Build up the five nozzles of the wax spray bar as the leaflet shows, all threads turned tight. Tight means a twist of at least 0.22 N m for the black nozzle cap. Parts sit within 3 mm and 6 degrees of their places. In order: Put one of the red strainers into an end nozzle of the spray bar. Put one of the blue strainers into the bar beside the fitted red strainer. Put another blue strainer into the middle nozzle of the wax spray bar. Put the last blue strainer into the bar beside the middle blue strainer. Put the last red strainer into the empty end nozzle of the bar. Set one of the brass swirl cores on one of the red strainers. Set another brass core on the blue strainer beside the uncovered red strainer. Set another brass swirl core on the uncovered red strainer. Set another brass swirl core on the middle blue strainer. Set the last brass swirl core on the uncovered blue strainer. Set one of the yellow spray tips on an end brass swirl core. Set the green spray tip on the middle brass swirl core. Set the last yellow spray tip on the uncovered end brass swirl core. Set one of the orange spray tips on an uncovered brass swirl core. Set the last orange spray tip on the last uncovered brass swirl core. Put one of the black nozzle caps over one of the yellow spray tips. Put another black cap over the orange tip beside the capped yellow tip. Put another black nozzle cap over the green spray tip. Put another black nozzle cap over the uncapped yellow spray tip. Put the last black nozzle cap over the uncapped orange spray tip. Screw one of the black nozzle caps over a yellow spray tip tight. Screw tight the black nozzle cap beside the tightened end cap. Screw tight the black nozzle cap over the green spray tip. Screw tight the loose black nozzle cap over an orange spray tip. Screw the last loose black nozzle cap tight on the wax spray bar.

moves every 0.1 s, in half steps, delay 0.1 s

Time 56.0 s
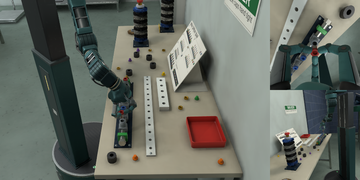C535 R476693472501600500400501492019t500482635i515509635m484509635e437634533

hold
R500500500
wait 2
Ri492497496m508497496
Ri492497496m508497496
R500500502i492497495m508497496
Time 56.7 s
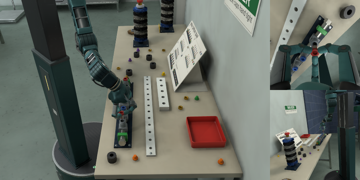C535 R476693472500600500400500493019t500482635i515509636m484509635e437635533

R502504500i492497495m508497496
R502510500i492497495m508497496
R502512500i492497496m508497496
R502512500i492497495m508497495
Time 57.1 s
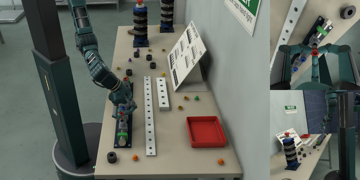C535 R476695472500600500400500492019t500482635i515509636m484509636e438634533

R502512500i492497495m508497495
R500512500i492497495m508497495
R500512502i492497496m508497496
R500512500i492497496m508497496
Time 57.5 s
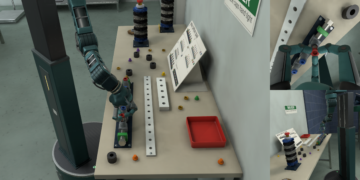C535 R476697472500600500400500492019t500482635i515509636m484509635e438634533

R500512500i492497495m508497495
R500512500i492497495m508497496
R500512500i492497495m508497496
R500512500i492497495m508497496
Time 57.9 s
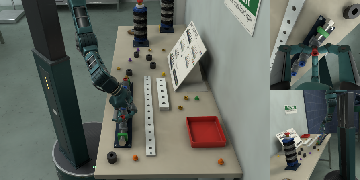C535 R476700472500600500400500493019t500482635i515509636m484509636e438633533

R500510500i492497495m508497495
R500512500i492497495m508498495
R500512500i492497495m508498495
R500512500i492497495m508498496
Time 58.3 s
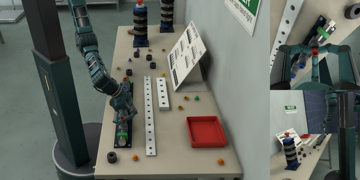C535 R476702472500600500400500493019t500482635i515509636m484509635e438633532

Ri492497495m508498496
R500502500i492497495m508498496
Ri492497496m508498496
Ri492498496m508498496
Ri493498496m507498496
R500502500500504500500t500501500i497499499m503499499
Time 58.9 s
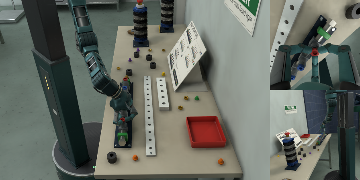C535 R476703471500600500400500493019t500482635i515509636m484509635e438632532

R500502500500508500500t500499500i501500500m499500500
hold
R500502502t500498500i502501500m498501500
Rt500497500i502501500m498501500
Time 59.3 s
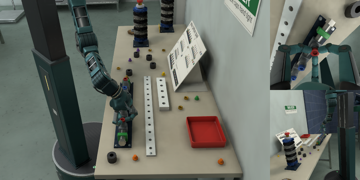C535 R476703471500600500400500496021t500481636i516509636m483510636e438633532

Rt500495500i505503500m495503500
R500492500i506503501m495503501
R498480500t500497501i505503501m494503502
R500466500500498500500i502501501m498501501
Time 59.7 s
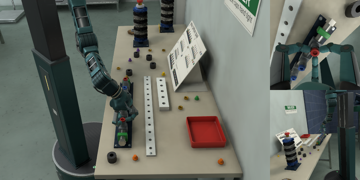C535 R476703472500600500400500496030t500476636i520512636m479512636e438634533

R500458500500494500500
R500462500
R500476500500496500500
R498490500
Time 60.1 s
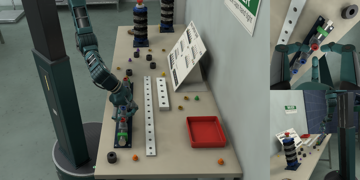C535 R476696471501600499400501493035t500475637i522513637m477513637e438634533

hold
R500498500
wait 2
Rt500494505i505503505m496502505
Rt500481513i519511515m481511515
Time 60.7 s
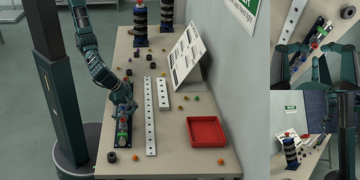C535 R476694472500600500400500493035t500475637i522513637m477513637e438634533

Rt500459517i538522517m463521517
Rt500452510i543525509m457525509
Rt500463502i531518501
Rt500480498i516509498m483510498
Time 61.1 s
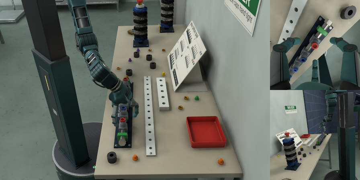C535 R476694472500600500400500493113t500436655i557533655m444533655e438634533

hold
hold
R500490502t500504500i499499500m502499500
R504480510t500513500i493496500m507496500
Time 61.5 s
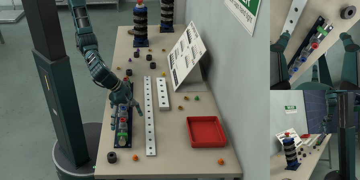C535 R476694472500600500400500493148t500416653i573542653m426542653e438634533

R512474533500494500500t500513500i490494500m510494500
R520474557500490500500t500509499i491495499m509495499
R527482585500486502500t500505499i491495499m509495499
R529488601500484502500t500504500i491495500m510494500
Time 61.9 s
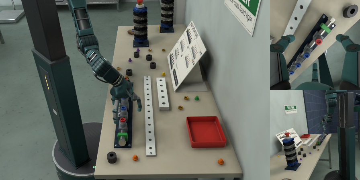C535 R478690477501600499401501489127t500430653i563536653m437537653e438639538

R529496611502482500500t500505500i490494500m511494500
R527498611502480500500t500506500i490494500m511494500
R521502614502480500500t500507500i490494500m510494500
R517504613500480500500t500508500i490494500m511494500
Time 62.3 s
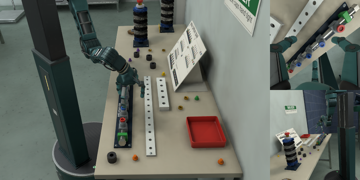C535 R484688499500600499403500477105t500436652i551530653m449529652e439650552

R513508613502478500500t500508500i490494500m511494500
R509510612502478500500t500508500i490494500m510494500
R503510613502478502500t500508500i490494500m510494500
R499510614502476500500t500509500i490494500m510494500
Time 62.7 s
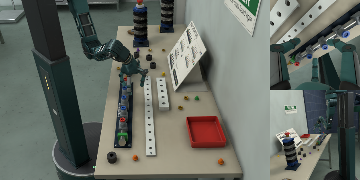C535 R487689522500600499407500462080t500446652i539523653m461522652e437659566

R495510614502474500500t500512500i489494500m510494500
R489510613502474500500t500512500i489494500m510494500
R483512613500472502500t500512500i495497500m504497500
R480512611500472500500t500512500i495497500m505497500
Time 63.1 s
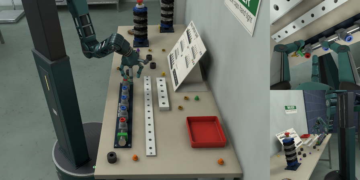C535 R486691546500600500415500447052t500459652i527516653m473515653e432664580

R476512610502470500500t500512500
R470514609502468500500t500501500i495497499m505497499
R464514608502464500500t500504498i491495496m509495496
R461516606502462500500t500501500i499500500m501500500
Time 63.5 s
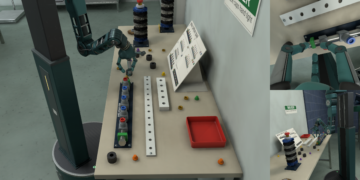C535 R482694568500600499429500430036t500472652i522513653m478513652e423667593

R459516604502458502500t500506499i497498499m503498499
R459518602502456502500t500508498i494496497m506496497
R458520600502452500500t500501501i503502501m497502501
R462522596502450500500
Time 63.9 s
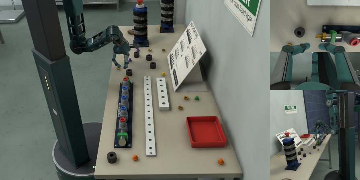C535 R473697590500600499452500412024t500476651i517510650m484509650e411667600

R467522593502450500500
R474522588502452500500
R481528580502454500500
R490534571502460502500
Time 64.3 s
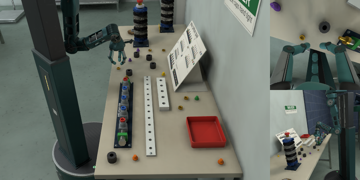C535 R466702609501600499485500401033t500475653i521512652m479512652e402666599

R495540552502474502500
R499540531502484500500
R500534514
R501522504
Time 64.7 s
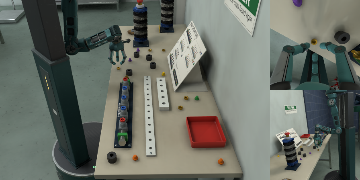C535 R465709620500600500507500400033t500475653i522512652m479512652e402666596

R500510500
hold
hold
R500510500
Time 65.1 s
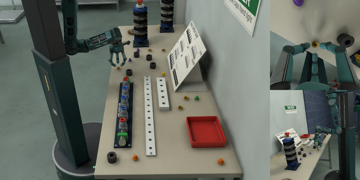C535 R465712621500600500508500400033t500475653i522512652m479512652e401666596

R500522500
R500530500
R500532500
R502526500
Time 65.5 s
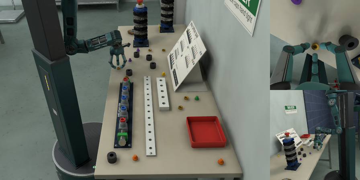C535 R465717621500600500507500400033t500475653i522512652m479512652e401666595

R500516500
R502506500
R500502500
hold
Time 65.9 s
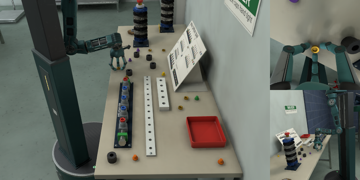C535 R465720621500600500508500400033t500475653i522512652m479512652e400666595

hold
Rt500506500i496498500m504498500
hold
Rt500506500i496498500
Rt500506500i496498500m504498500
Rt500506500i496498500m504498500
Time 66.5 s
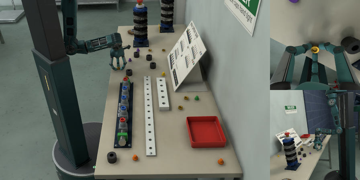C535 R465720621500600500507500400024t500480653i518511652m482510652e400666595

Rt500501499i496498500m501499500
Rt500504498i495497498m505497498
Rt500508496i490494495m510494495
Rt500512494i486492492m514492492
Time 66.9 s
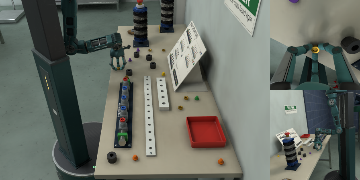C535 R465720621500600500507500400021t500482653i516509653m483510653e400666595

hold
R500492500t500511495
R502476498500504500500
R512454488500514500500
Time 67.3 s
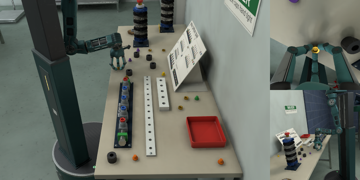C535 R465719621500600500507500400018t500484652i516509652m484509652e400666595

R529434469500532500500
R544426446500548500500
R552428426500556502500
R552434412498560502500
